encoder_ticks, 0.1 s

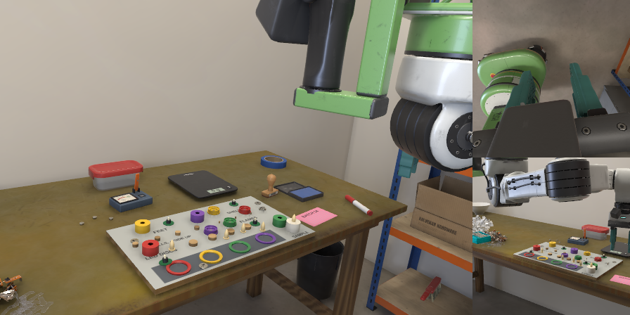R joints 134 100 -87 136 99 -85 2, 432 -378 957, 0 0 -100, 0 -100 0, 46. Torso joints 339. Camera 247 626 1234, 56 -77 -29, -79 -60 7
3577,3182,1058,3600,3173,1079,2070,46,339

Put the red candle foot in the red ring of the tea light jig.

3493,3183,1043,3607,3162,1092,2159,45,339
